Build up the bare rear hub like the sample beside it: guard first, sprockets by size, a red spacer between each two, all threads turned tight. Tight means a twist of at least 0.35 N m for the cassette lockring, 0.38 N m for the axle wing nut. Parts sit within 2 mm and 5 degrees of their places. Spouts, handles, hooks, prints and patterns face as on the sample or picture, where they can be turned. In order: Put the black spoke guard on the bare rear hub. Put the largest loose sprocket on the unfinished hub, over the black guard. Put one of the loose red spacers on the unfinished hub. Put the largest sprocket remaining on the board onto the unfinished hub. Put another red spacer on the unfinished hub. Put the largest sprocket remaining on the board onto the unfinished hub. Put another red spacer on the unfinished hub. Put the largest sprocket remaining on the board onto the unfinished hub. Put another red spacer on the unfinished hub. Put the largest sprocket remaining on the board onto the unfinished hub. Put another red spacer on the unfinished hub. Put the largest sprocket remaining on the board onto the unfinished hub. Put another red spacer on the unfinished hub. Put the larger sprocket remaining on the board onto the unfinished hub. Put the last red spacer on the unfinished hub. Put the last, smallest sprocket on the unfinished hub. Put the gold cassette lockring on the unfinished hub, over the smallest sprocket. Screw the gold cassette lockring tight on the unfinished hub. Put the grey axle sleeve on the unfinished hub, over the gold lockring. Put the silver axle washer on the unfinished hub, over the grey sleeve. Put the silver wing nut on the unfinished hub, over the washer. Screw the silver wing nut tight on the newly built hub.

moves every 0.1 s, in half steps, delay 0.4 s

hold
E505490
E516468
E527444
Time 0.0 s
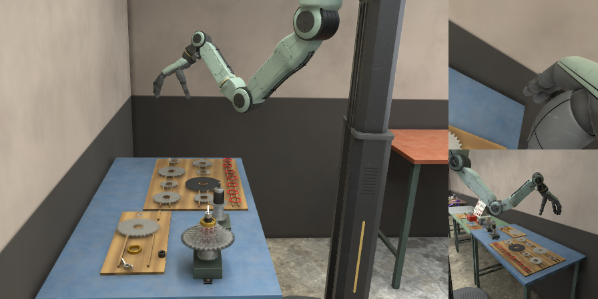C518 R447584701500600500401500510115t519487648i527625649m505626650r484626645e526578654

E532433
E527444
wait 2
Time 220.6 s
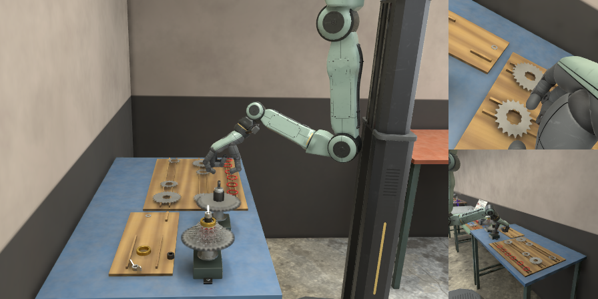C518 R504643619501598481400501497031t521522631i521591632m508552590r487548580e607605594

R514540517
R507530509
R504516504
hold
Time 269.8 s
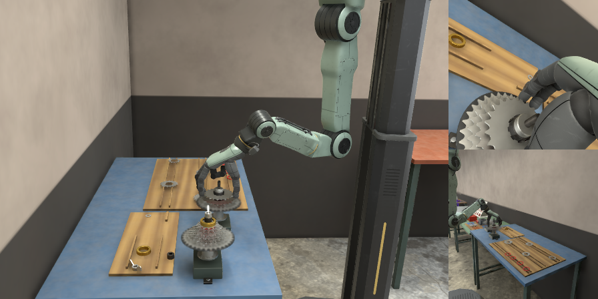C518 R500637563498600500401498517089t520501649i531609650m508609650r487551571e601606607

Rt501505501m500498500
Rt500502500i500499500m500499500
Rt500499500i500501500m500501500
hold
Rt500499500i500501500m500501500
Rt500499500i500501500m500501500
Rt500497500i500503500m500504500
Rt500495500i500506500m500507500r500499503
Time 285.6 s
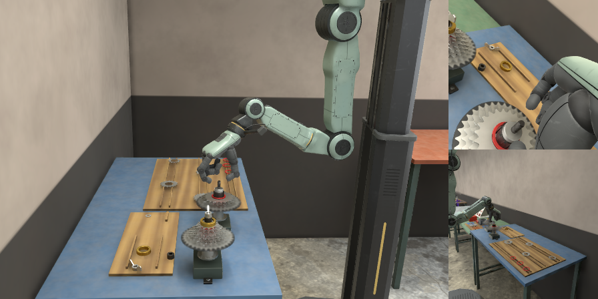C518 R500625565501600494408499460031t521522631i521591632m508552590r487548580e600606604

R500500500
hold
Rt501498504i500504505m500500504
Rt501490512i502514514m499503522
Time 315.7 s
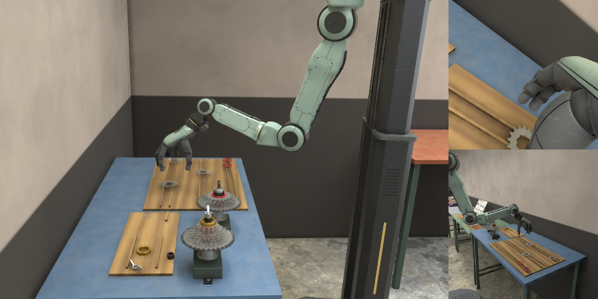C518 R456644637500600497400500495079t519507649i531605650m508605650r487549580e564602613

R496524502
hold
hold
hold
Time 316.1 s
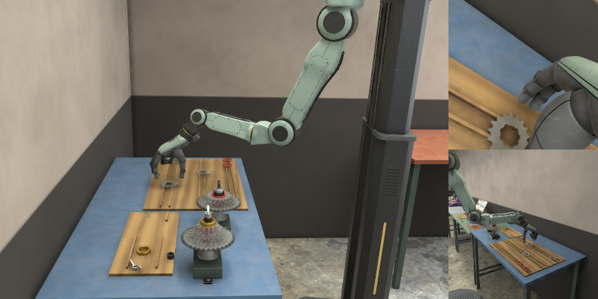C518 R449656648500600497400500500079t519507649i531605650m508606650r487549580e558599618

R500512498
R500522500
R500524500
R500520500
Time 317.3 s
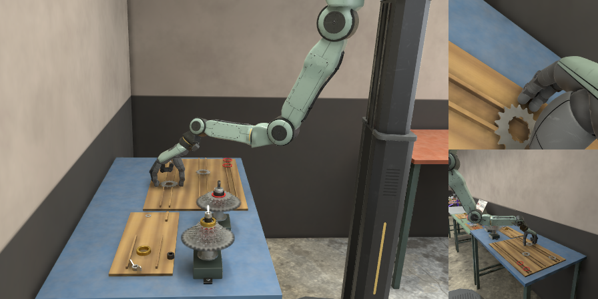C518 R449664648499600498400499500078t519507649i531604650m508605650r487549579e557599618

R498498500t500503500i500498500r500500497
R498492500t500503500i500498500m500498500r500501497
R500488500m500497500
R500486500
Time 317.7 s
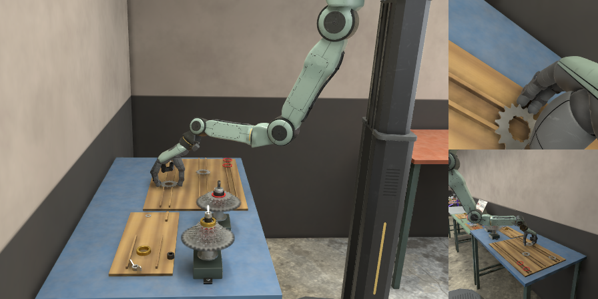C518 R449664648500600498400500500067t519513649i531599650m508599650r487549574e557599618

R500488500t500504499r500501500
R500492500r500500501
hold
hold
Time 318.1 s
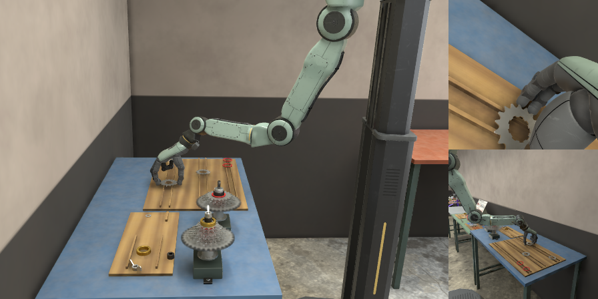C518 R449662648499600498400499500066t519513649i531598650m508598650r487550571e557599618

R503478494
R509456485500502500500
R521444468
R531438451500504498500
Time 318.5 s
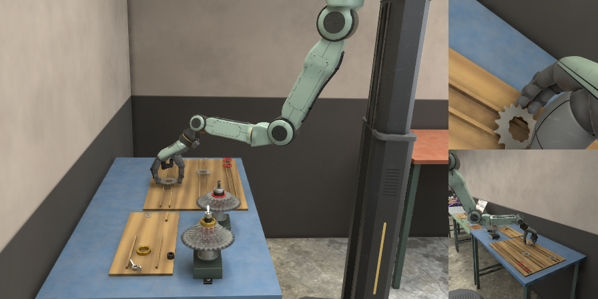C518 R449661648499600498400499500066t519513648i531598650m508598650r487550572e557599618

R536434436500506500500
R543438429500508500500
R546444423500508498500
R548448419500508498500
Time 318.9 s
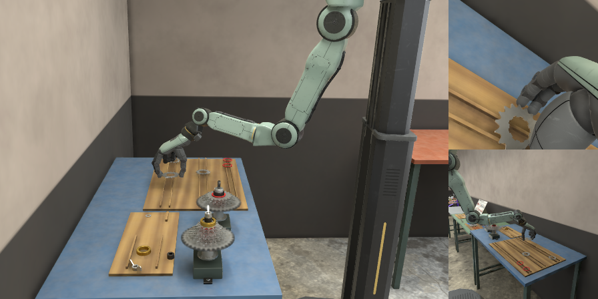C518 R452651643499600498400499502066t519513648i531598650m508598650r487550572e561600616

R548454419500510498500
R550458417498510498500
R550460415498508500500
R551462412500508500500
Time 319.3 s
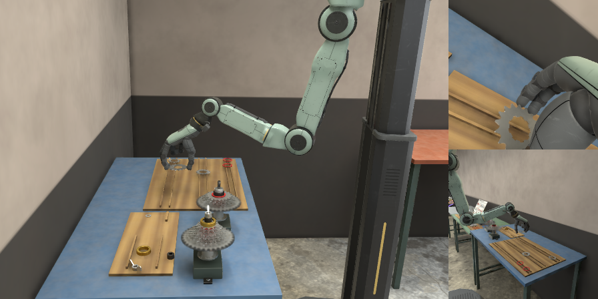C518 R461637627498600499400498508066t519513648i531598650m508598650r487550572e571604608

R553468412500510498500
R553472412500510498500
R551474410500508498500
R551478408498508498500
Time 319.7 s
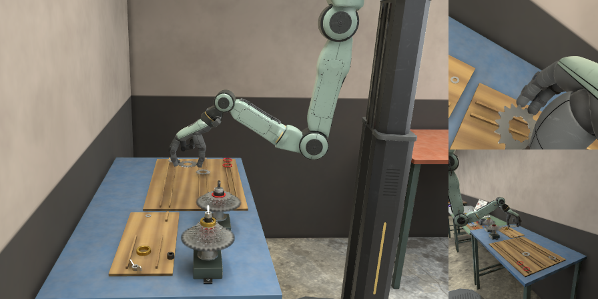C518 R473628609498600499401498515066t519513648i531598650m508598650r487550572e582606603

R553484410498506498500
R553490412500506498500
R550498415500506498500
R546506421498504498500
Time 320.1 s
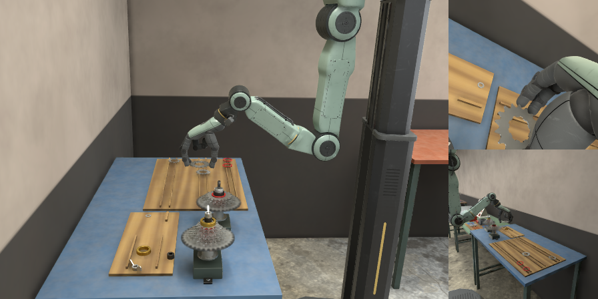C518 R484621589498600500403498523066t519513648i531598650m508598650r487550572e589606601

R536518440498502498500
R522528460
R510530479
R503530494
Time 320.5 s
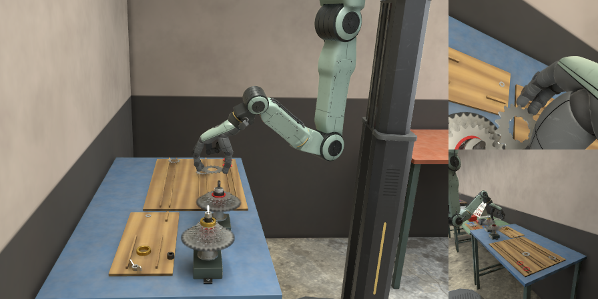C518 R496619570498600500404498528066t519513648i531598650m508598650r487550572e592606602

R502532500500500500500
R500530500
R500518500
R500506500
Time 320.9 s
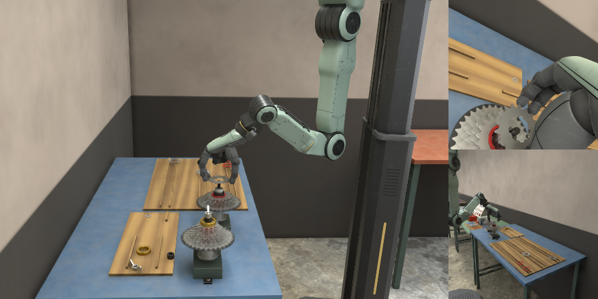C518 R500625563498600500404498529066t519513648i531598650m508598650r487550572e594606603

hold
hold
R500506500
R500512500
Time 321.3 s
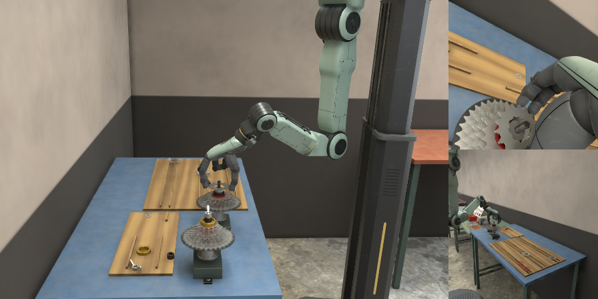C518 R500630563498600500404498529066t519513648i531598650m508598650r487550572e596606605

R500516500
R500516500
R500514500
R500514500
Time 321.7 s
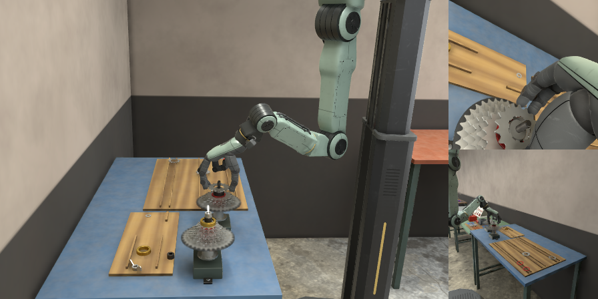C518 R500631563498600500404498529066t519513648i531598650m508598650r487550572e597606605

hold
hold
hold
Rt500503500m500498499
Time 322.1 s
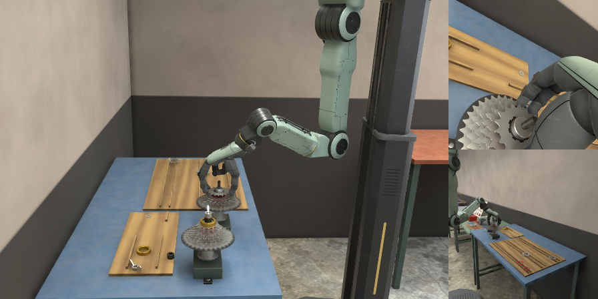C518 R500635563498600500404498529066t519513648i531598650m508598650r487550572e598606605

Rt500501500i500499500m500499500
Rt500499500i500501500m500501500
hold
Rt500499500i500502500m500501500
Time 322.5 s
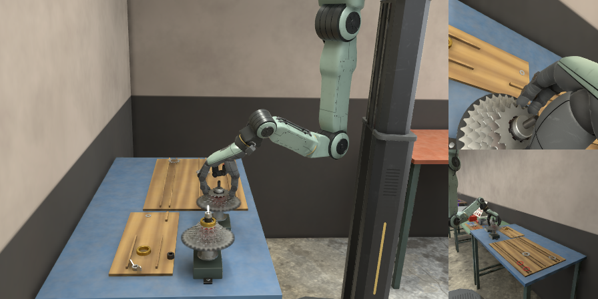C518 R500635563498600500404498529066t519513648i531598650m508598650r487550572e598606606

Rt500499500m500502500
Rt500497500i500504500m500504500
Rt500495500i500505500m500507500r500499502
Rm500505500r500499505
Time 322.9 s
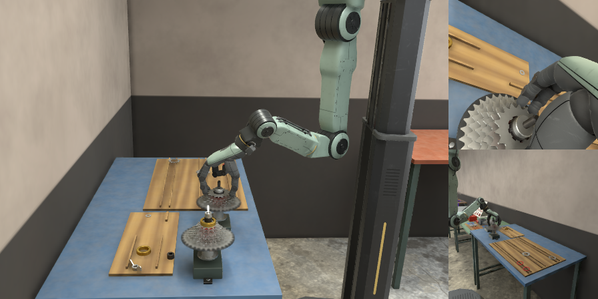C518 R500635563498600500404498529068t519512648i531599650m508599650r487550572e598606606

Rr500499506
R500498500r500500505
R500486500
R500470500
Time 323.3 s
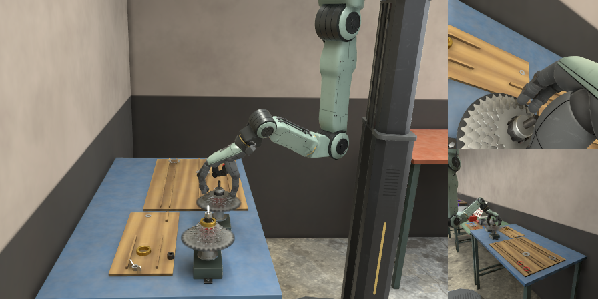C518 R500635563498600500404498529076t519508648i531604650m508604650r487549573e598606606

R500456500r500500501
R500448502500500498500
R499450512500500496500
R500460520
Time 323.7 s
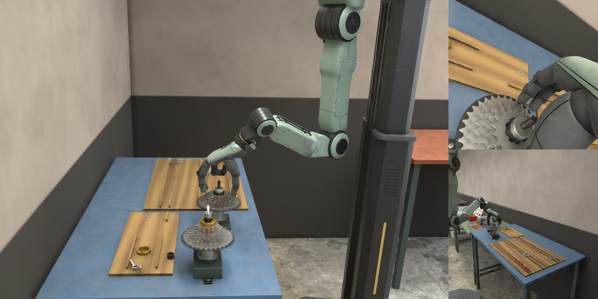C518 R500633563498600500404498529079t519507648i531605650m508605650r487549579e598606605

R500476516
R501492506
hold
hold
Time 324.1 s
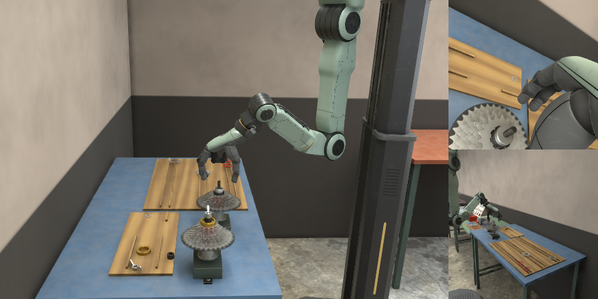C518 R500622565499600500404500529079t519507648i531605650m508605650r487549580e594606603

hold
Rt500498500i498504500m500494498
Rt500492501i495510501m499474488
Rt500485500i493514500m499456467
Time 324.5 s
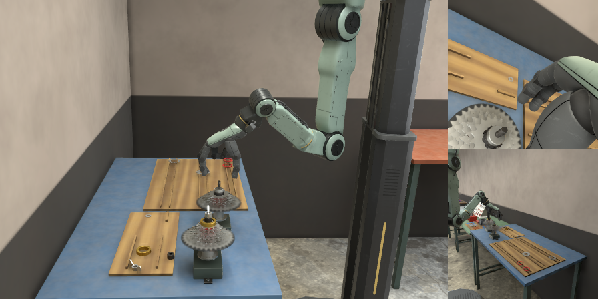C518 R501621566500600500404500529079t519507648i531605650m508605650r487549580e594606602

Rt500484499i492515498m500457453
Rt501488498i494510497m502475455
Ri496505498
hold
Rm500500496
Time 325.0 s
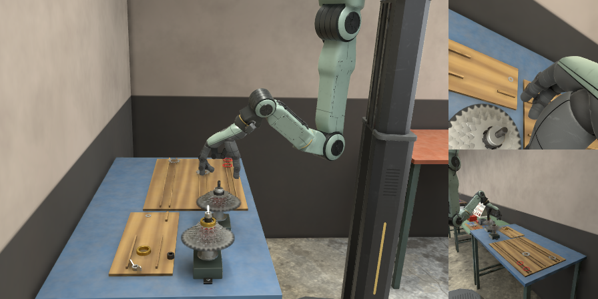C518 R501621566500600500404500529079t519499649i526615651m506577636r487549580e594606602

Rm500500498
hold
hold
hold
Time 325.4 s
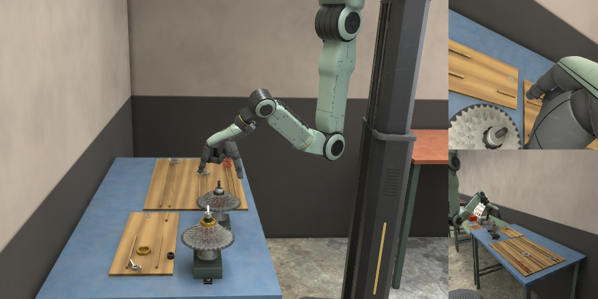C518 R500621566500600500404500529082t520487647i520622649m508553590r487549580e594606602

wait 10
R500496524500498500500t500508502i500496501
R503492550t500512502i500493501
R505494570498498500500t500514501i500491500
R507500584496496500500t500512500i500494499
R505504586496494500500t499509499
R504506580498496500500t499509500i499496499
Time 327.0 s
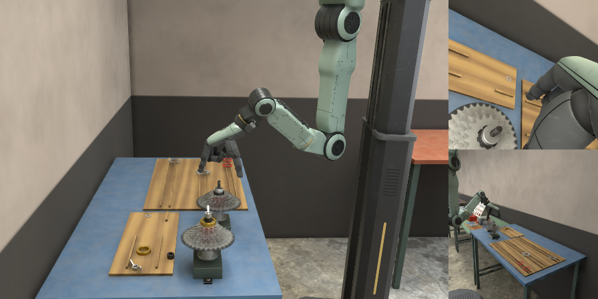C518 R501620571500600500404500528072t520493649i520616651m508553590r487549580e596606604

R504508576498496500500t500508496i500493499
R504508574498496502500t501510490i500490496
R505508572498496502500t502511484i501489490
R505510572498496500500t501507487i501490485
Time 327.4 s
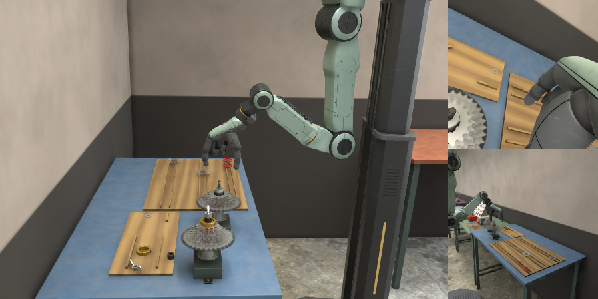C518 R502620588500600497403501524056t520506649i520609650m508553590r487549580e603606605

R503512572498496500500t501504492i501496492
R503512570498496500500i501497492
R503510570498496500500t500500498
R506512574498494500500
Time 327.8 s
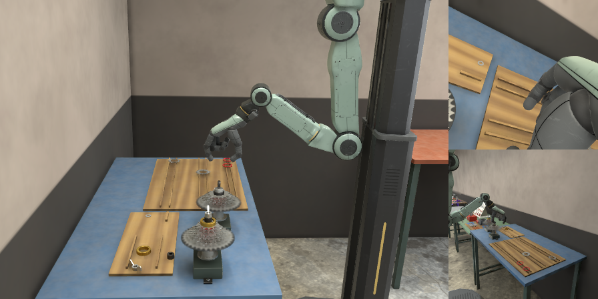C518 R503622604499600494402501521035t521520636i520596643m508553590r487549580e609605601

R506516578498494500500
R504518582498494500500
R503518588498494500500
R504520594496494500500
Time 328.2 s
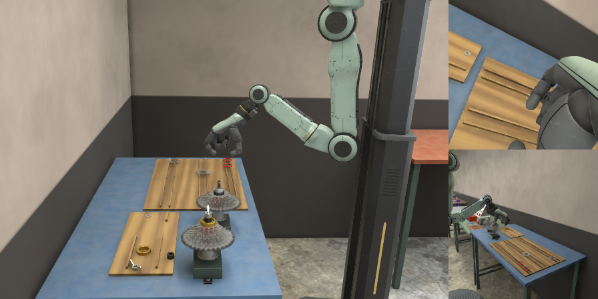C518 R503625620500600491401501517031t522522631i521591632m508553590r487549580e607605597

R506524600496492500500
R507528604496492500500
R507530604496492498500
R505530604496492498500
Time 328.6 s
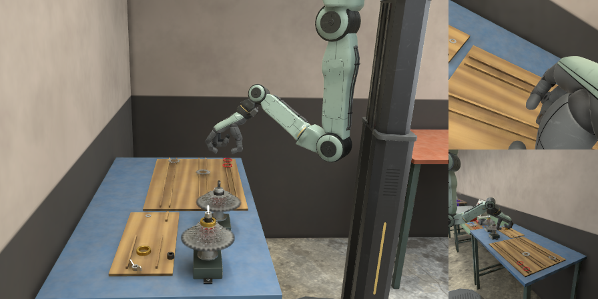C518 R505629641499599488401501511031t521521630i521591632m508553590r487549580e596606599

R504532602496494500500
R506534600498494500500
R506538600498494500500
R506540598498494500500
